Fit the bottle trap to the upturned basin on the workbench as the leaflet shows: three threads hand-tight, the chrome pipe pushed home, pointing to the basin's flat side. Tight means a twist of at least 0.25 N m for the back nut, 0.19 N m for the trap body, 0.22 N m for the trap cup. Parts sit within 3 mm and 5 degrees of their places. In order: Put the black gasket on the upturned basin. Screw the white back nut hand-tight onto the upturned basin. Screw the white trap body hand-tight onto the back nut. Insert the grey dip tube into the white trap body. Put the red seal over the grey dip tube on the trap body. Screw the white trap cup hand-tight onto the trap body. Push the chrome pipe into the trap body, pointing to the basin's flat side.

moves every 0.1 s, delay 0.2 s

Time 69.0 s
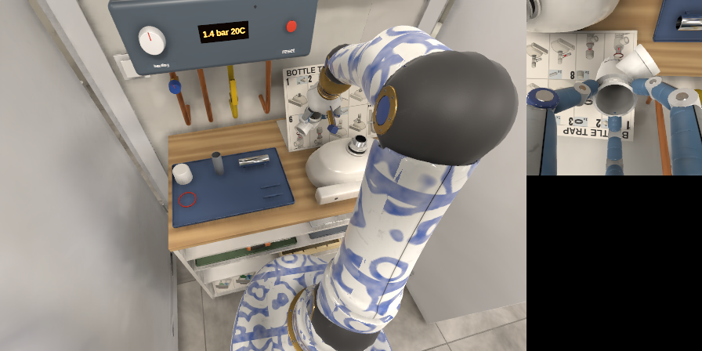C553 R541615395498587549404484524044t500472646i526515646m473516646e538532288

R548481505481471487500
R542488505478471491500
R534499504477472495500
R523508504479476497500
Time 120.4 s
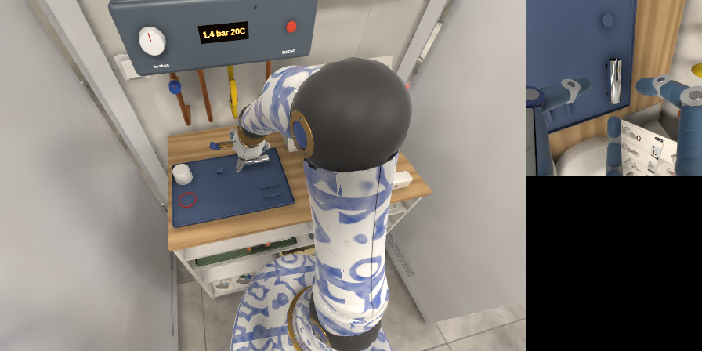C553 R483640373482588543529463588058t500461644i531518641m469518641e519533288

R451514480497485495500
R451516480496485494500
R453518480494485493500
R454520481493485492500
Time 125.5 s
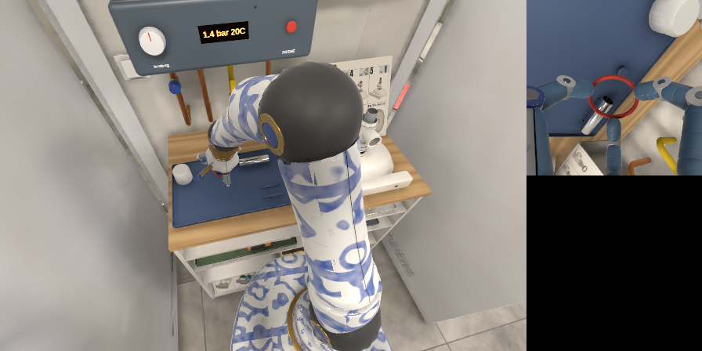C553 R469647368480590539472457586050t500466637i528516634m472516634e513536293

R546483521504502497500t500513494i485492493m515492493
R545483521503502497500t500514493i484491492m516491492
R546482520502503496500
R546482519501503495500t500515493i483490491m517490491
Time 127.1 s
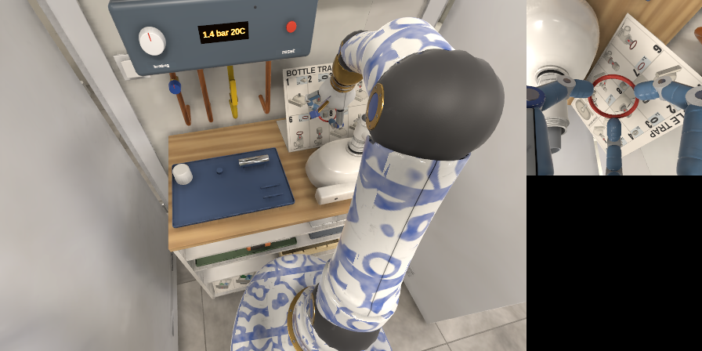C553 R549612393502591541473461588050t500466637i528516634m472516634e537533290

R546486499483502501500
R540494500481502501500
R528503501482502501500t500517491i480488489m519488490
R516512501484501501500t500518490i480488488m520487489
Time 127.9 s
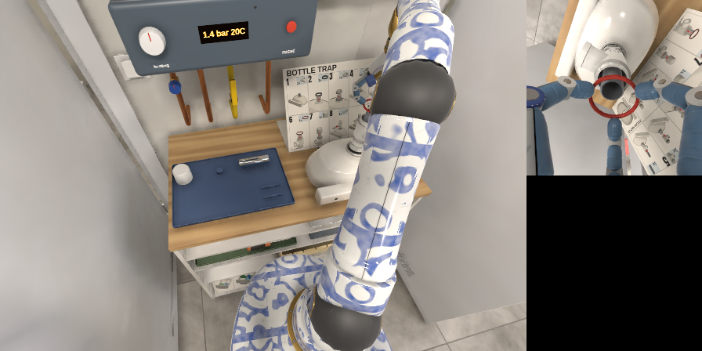C553 R578607392500600500477500597050t500467637i528517635m472517635e550549316

hold
R500508500
R500515499
R500516499
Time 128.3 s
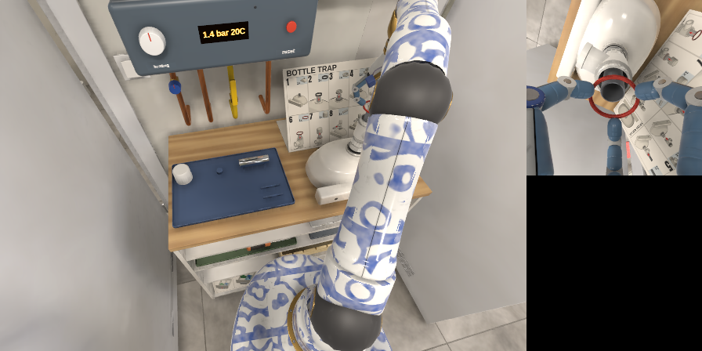C553 R578607392500600499477501597050t500467637i528517635m472517635e550549317

R500513499e496501502
R500513499e496501502
R500514500
R500513500
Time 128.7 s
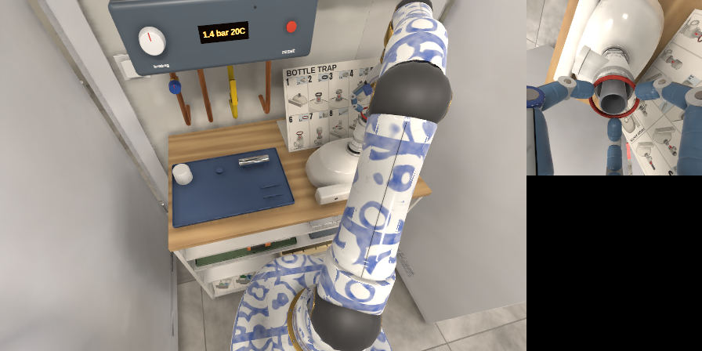C553 R578614392500600499477501597050t500467637i528517635m472517635e549549317

R500512500
R500510500
R500502500500500500500
hold
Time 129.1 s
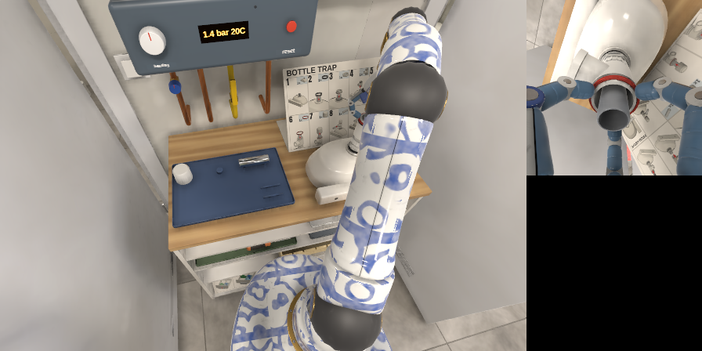C553 R578619391500600499477501597050t500467636i528517635m472517635e549549317

hold
Rt500513494i484489491m516489491
R500502500500499500500t500505498i494496498m506496498
R500501500t500499501i500500501m500500501
R500499500t500499502i501501502m499501502
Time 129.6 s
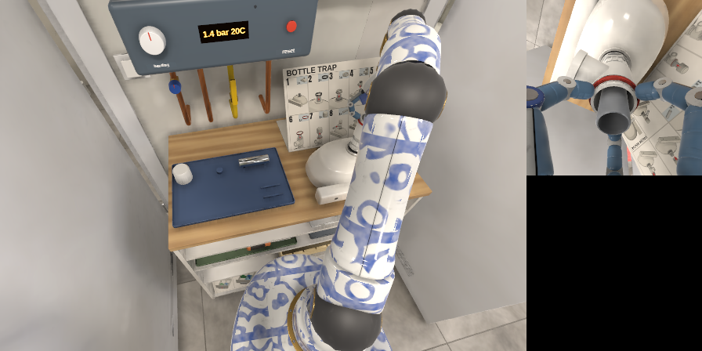C553 R578619391500600498477502597050t500467636i528518635m472517635e549550317

R500492500t500497503i502501503m498501503
R500483500t500498503i503502504m497502504
R500474500t500495505i505502506m495503506
R500469500500501500500i505502505
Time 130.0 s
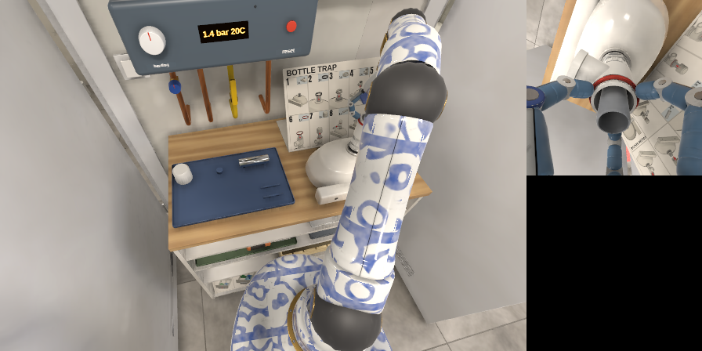C553 R578618391500600498476502597053t500466637i529518637m471518637e549549317

R500473500m497501503
R500481500
R500491500t500499500
Ri501499500
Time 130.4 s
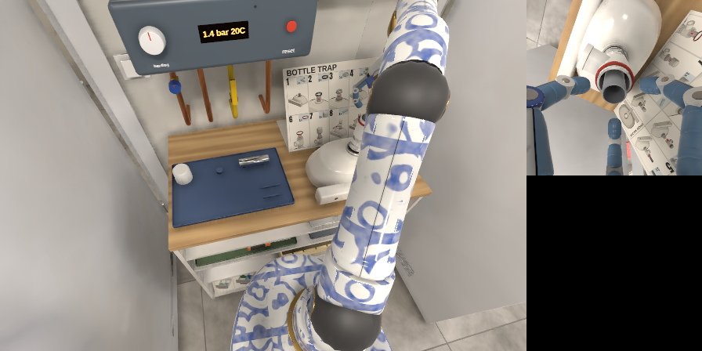C553 R578607391500600499477501597064t500461642i534521643m465521643e549549317

R500500500t500498500
hold
Rt500499501m499500501
Rt500494504i505503503m494503503
Rt500481507i516510506m483509506
Rt500469505i526515505m476514505
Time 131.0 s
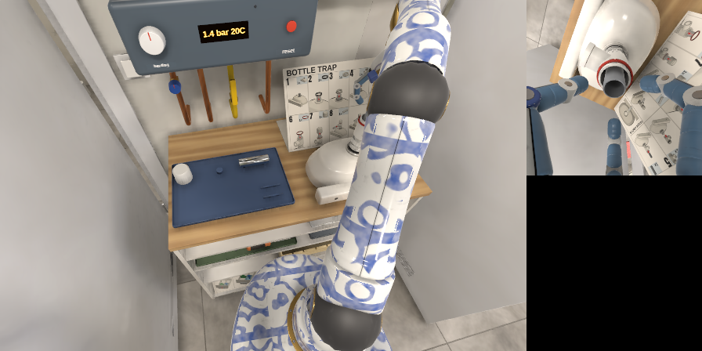C553 R578604391500600498476501597066t500459643i536520643m465520643e549549317

Rt500466500i526515502m471517501
Rt500478498i522512498m479513498
Rt500488498
hold
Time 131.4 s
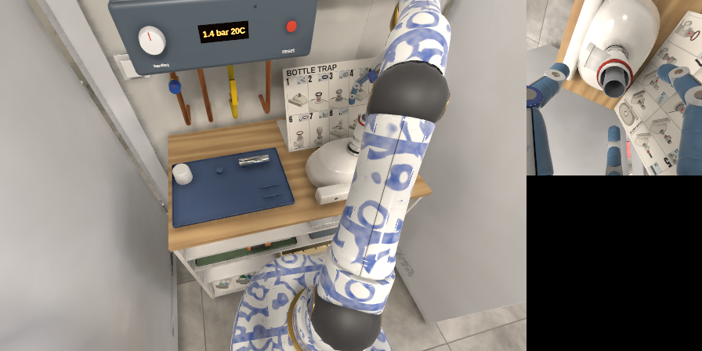C553 R578604391500600498476502597121t500430649i559534649m442534649e549549317

Rt500498499m498501499
R499498500501500500500t500505500i498499500m502499500
R496492499506498499500t500513500i492496500m507496500
R490486497511495498500i490494500m510494500
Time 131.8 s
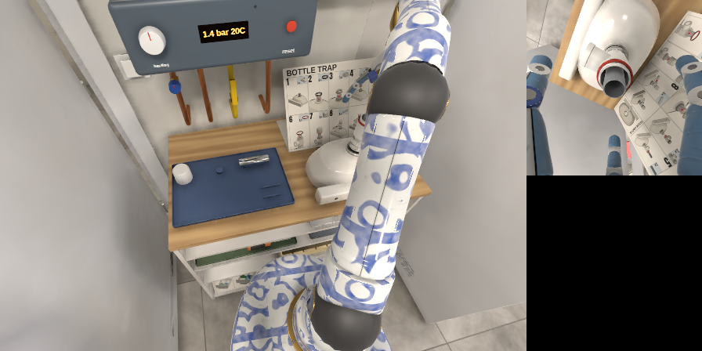C553 R578604391500600498476502597142t500418647i571540647m430541647e549549317

R477488494515493497500t500510499i490495499m509494499
R464497494518490497500t500506499i491495499m509495499
R455508496517488497500t500505500i490495500m510494500
R452518499515486496500t500505500i489494500m511494500
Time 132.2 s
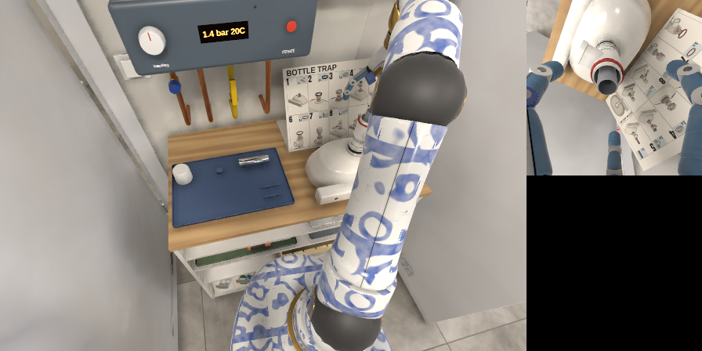C553 R573601391502599513471488595124t500431647i561535647m439535647e545541306

R452525503513484496500t500505500i489494500m511494500
R453528505511483496500t500507500i490494500m510494500
R454529505509483496500t500508500i490494500m510494500
R453528504507482496500t500508500i496497500m504497500
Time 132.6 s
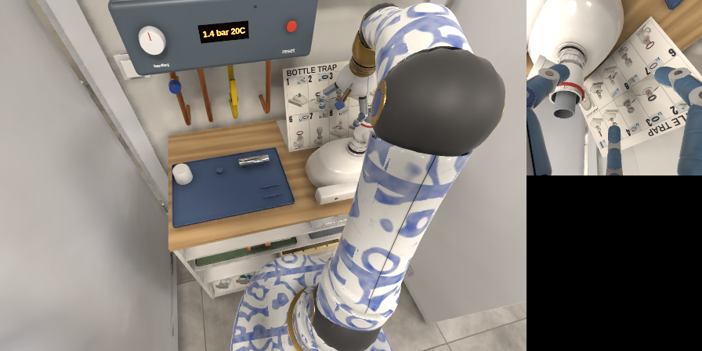C553 R554607391503593536451470582101t500438647i549528646m451528647e538533290

R452526502505482496500t500508500i496497500m504497500
R451524500504482496500t500509500
R450521498504482496500t500499500i499500500m501500500
R449519497503482496500t500504500i490495499m510495499
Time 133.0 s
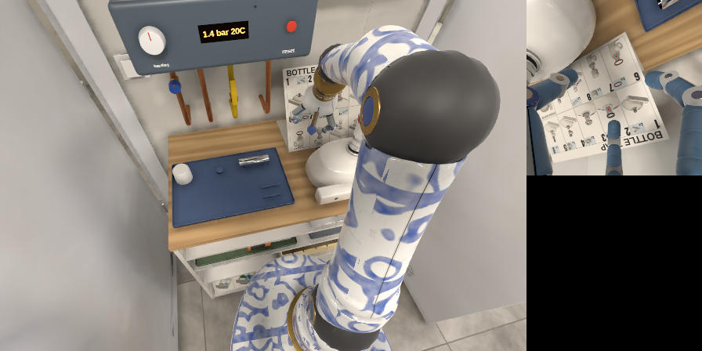C553 R533619392498589546430466563083t500447647i541524646m459524647e534532289

R449518495503482496500t500502500i499500500m501500500
R449517494503482496500t500506499i494497499m506497499
R448516492502481496500t500503500i504502501m496502501
R449515492502481496500
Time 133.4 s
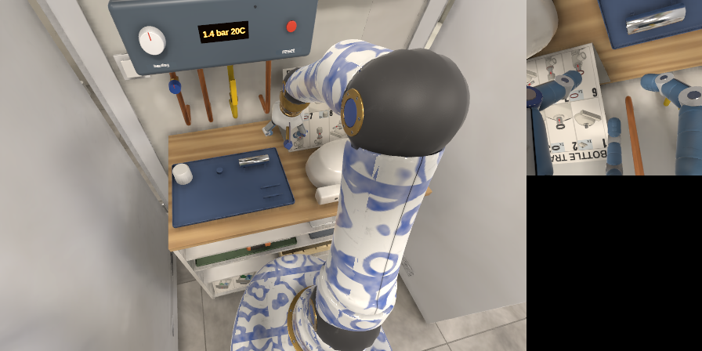C553 R512628391491587549414469540071t500452647i535521646m465521646e531533291

R448515492503482496500
R448514491503482496500
R449515490503481495500
R449515490504481494500
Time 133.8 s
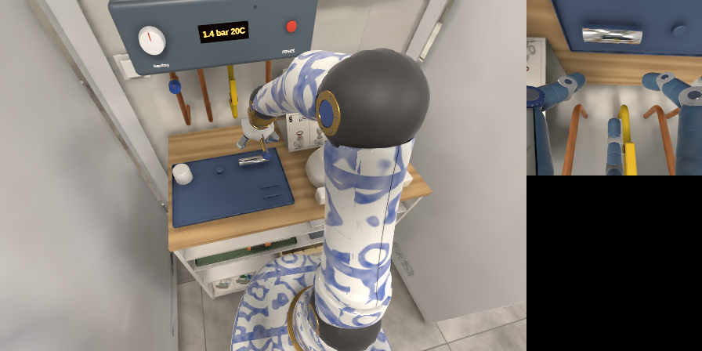C553 R489635387484586549405474514074t500455647i538522647m461522647e525535295

R449515489504481494500
R448515488503480493500
R448514489502480492500
R449512490502479491500
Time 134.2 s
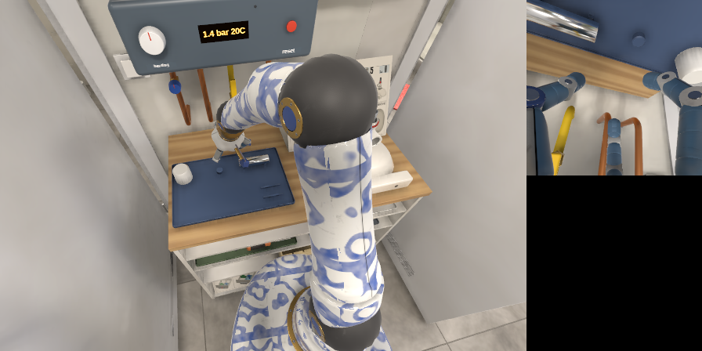C553 R467641383478585548403482486074t500455647i539523647m461523647e516538299

R448510491500477489500
R449508493497475486500
R457509497492474484500
R467510500488475485500
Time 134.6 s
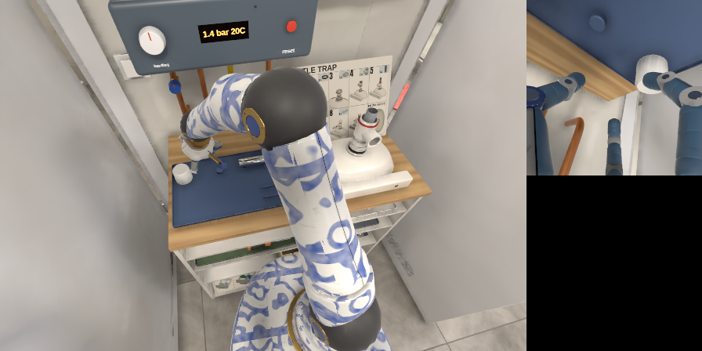C553 R448646379476587543409495459074t500455647i539522647m461523647e506545305

R481512501487481489500
R491512501489487492500
R498507501494493496500
hold
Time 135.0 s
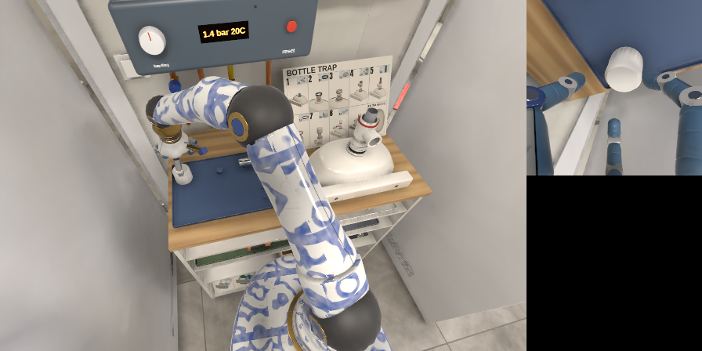C553 R431651377484596523430505428075t500455647i539523647m461523647e500559319

hold
hold
R498503501496501496500
R497508501492501492500
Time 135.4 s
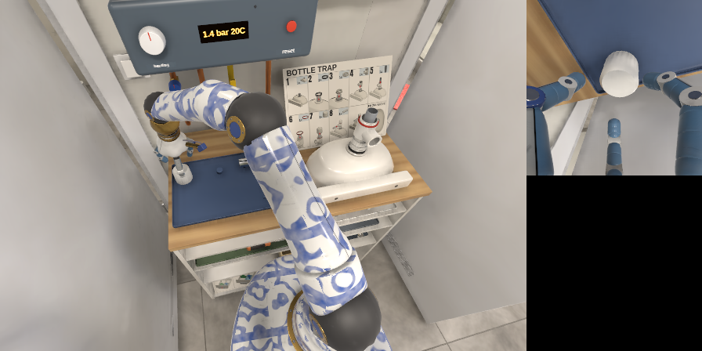C553 R430653377487598514437503422075t500455647i539523647m461523647e498563322

R497514501491500491500
R498516500492500493500
R499517500495500496500
R499517500
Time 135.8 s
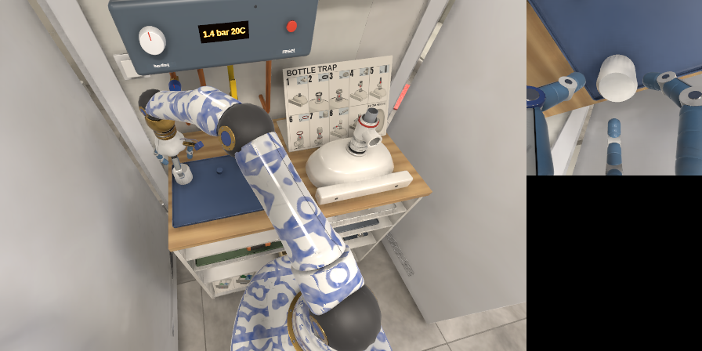C553 R429656376496600505437501422075t500455647i539523647m461523647e493572325

R500515500
R500513500
R500508500
hold
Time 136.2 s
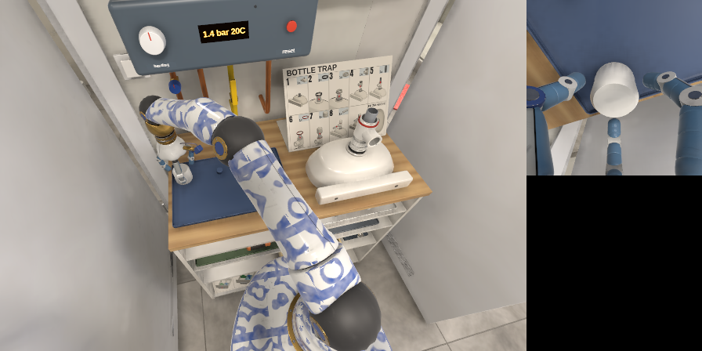C553 R428663376500600500437500422075t500455647i539523647m461523647e490579327

hold
hold
Rt500503500i497498500m503498500
Rt500505500i495497500m505497500
Rt500505500
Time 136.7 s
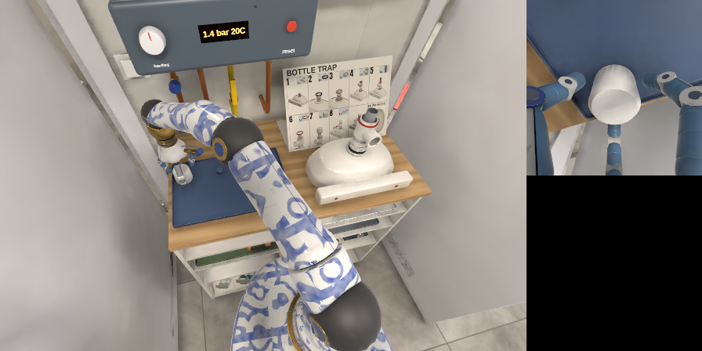C553 R428665376500600500437500422074t500455647i539523647m461523647e490580327

Rt500505500i495497500m505497500
Rt500505500i495497500m505497500
Rt500505500i495497500m505497500
Rt500505500i495497500m506497500
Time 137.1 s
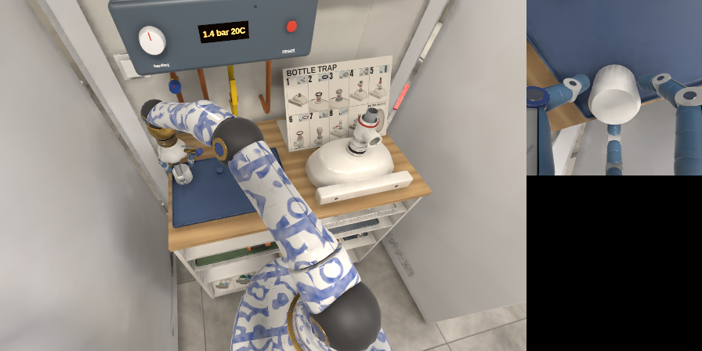C553 R428665376500600500437500422063t500461647i534519647m466519647e490580327

Rt500506500i498499500m506497500
Rt500507498i490494497m510494497
Rt500515495i480489492m519489492
Rt500520492i472484487m526484487
Ri474485488m525485488
hold
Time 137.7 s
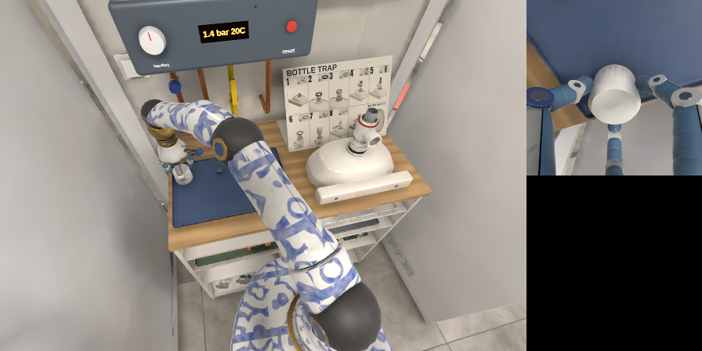C553 R428665376499600500437500422054t500465647i530517647m470517647e490580327

hold
R500489500501500500500
R501480500504500501500
R506478499514498503500
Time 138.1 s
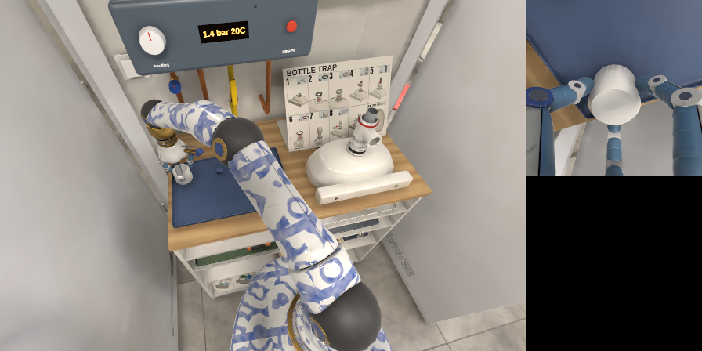C553 R428666376500600500437500422052t500466646i530517647m471517647e490580327

R514482499522497506500
R528488499524496508500
R541494500522495508500
R550494502516495507500
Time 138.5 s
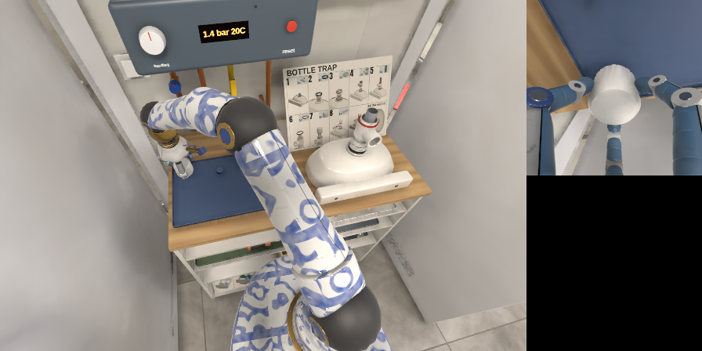C553 R432657377493597523439514422052t500466646i530517647m471517647e495565321

R552491504511495505500
R552487508508496503500
R550484510505497501500
R551482511503498499500
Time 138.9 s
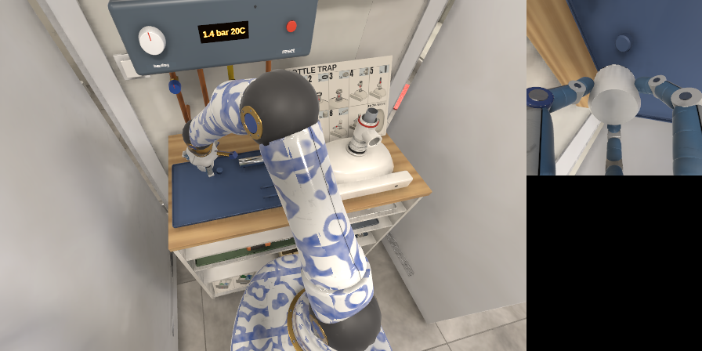C553 R453654380481588544442526423052t500466646i530517647m471517647e506547308

R550481511503498498500
R549480510502498497500
R549480510501498496500
R550480510501499495500
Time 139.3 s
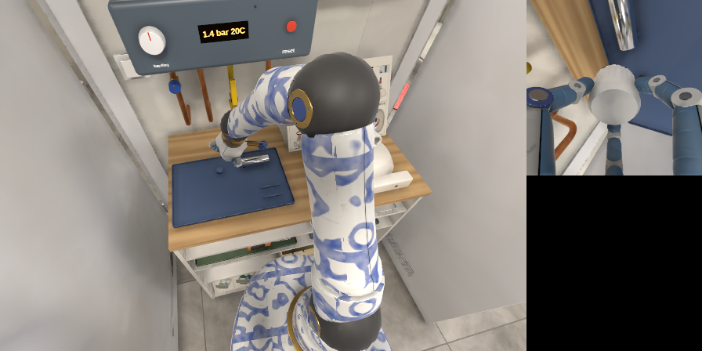C553 R475646385480585549445532422052t500466646i530517647m471517647e520540304

R550480509501499494500
R550480508501498494500
R550480507501499494500i475484488m525487488
R550479507500499493500
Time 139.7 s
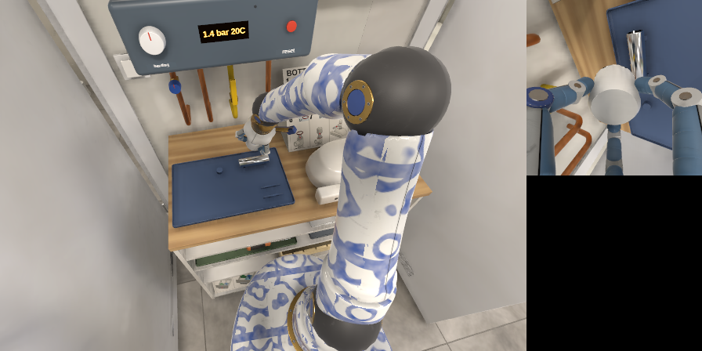C553 R496637389486586550450537422052t500466646i530517647m471517647e534536299

R549478506500499493500
R549477505499499493500e510495486
R549476504498499493500
R548474503498498494500
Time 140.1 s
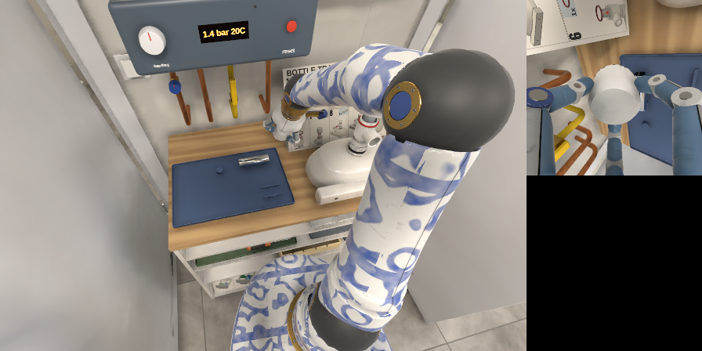C553 R518628391493586550455542421052t500465646i530517647m472517646e542534293

R548473502497498494500
R547471501495498494500
R545470500493498495500
R544468499492498496500
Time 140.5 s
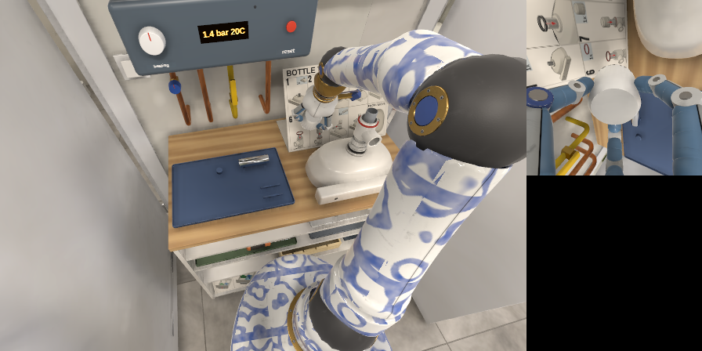C553 R538617393499589546462542418052t500465646i530517647m472517646e546533288

R545467497490498497500m523486489
R544468497486497497500
R543471498483497498500
R537479498481497499500
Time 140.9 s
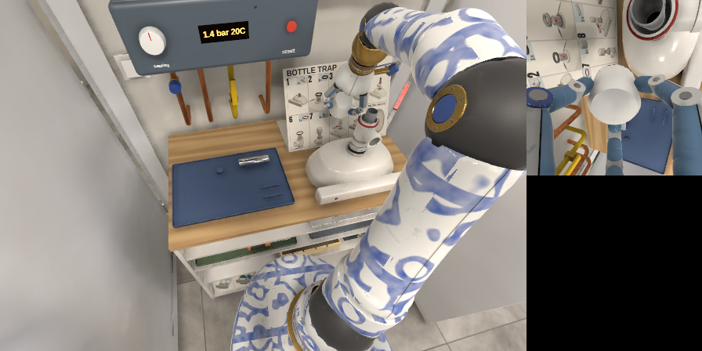C553 R557603392502594535467533412052t500465646i530517647m472517646e551534289

R531489498481497500500
R520502499482497501500
R509512501485498501500
R503511501491499500500
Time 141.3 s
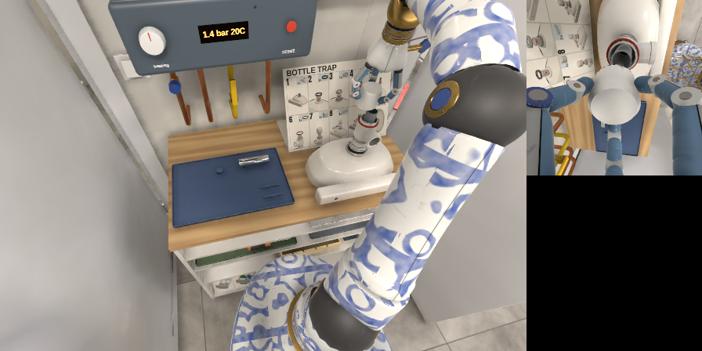C553 R572595390501600509473509404052t500465646i530517646m471517646e560542302

R500504500497499499500
R500500499
hold
hold
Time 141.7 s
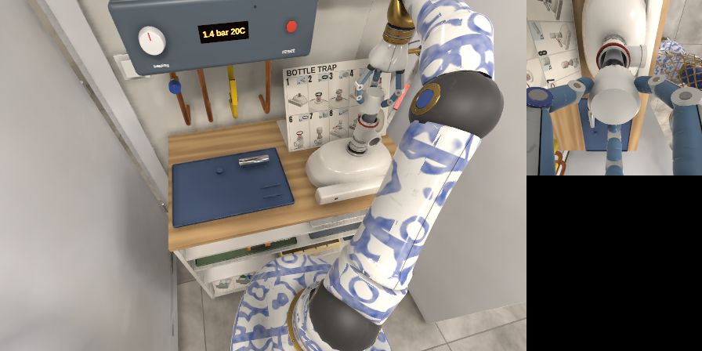C553 R573598390500600499475499403052t500465646i530517646m471517646e562549311

hold
R507504502
R514509504
R513512504
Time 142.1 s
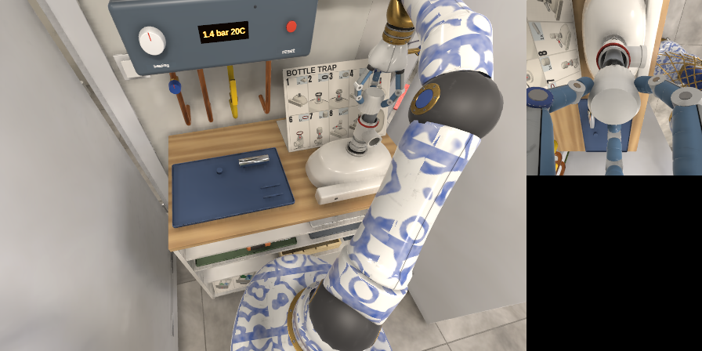C553 R574599390500600499475499403052t500465646i530517646m471517646e562549311

R507512502
R502513500
R500514500
R500514499
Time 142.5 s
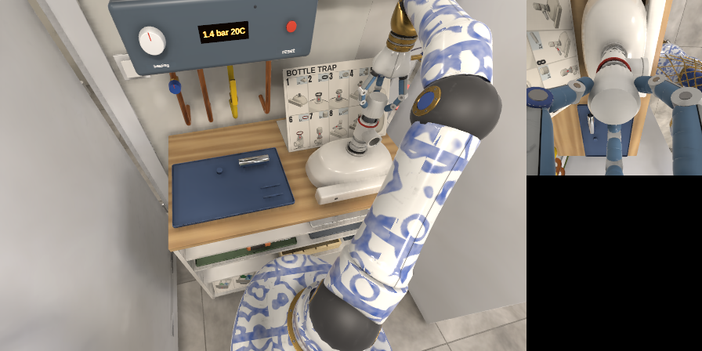C553 R578603391500600499475499403052t500465646i530517646m471517646e564551313

R500512500
R500507500
hold
hold
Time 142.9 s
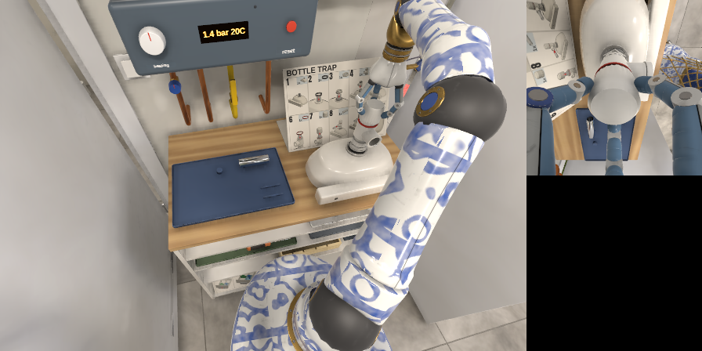C553 R578609391500600499475499403052t500465646i530517646m471517646e565551312

R500501500500523500500
R500502500501546500500
R500502500501555499500
R500501500500557499500i474486489m523486490
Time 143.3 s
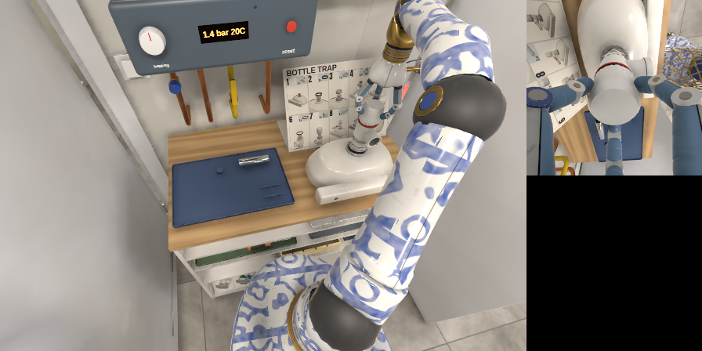C553 R578609391500600499454499411052t500465646i530516646m471517646e565551312

R500501500500556500500
R500501500500557500500
R500501500500557500500
R499502500500557499500
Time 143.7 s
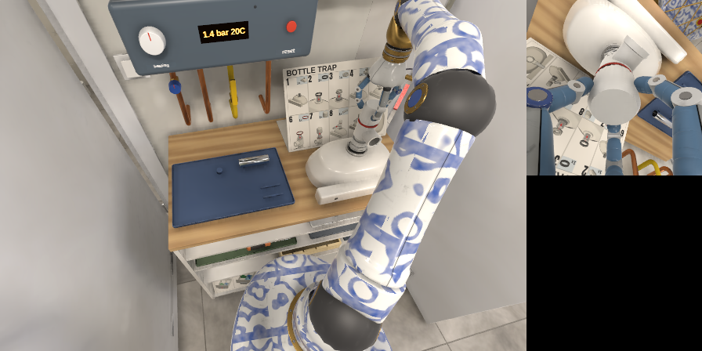C553 R578609391500600499404500473052t500465646i530517646m471516646e561550312

R499501500501556499500
R499501500501556500500
R499501500501557500500e496500501
R499501500500556499500
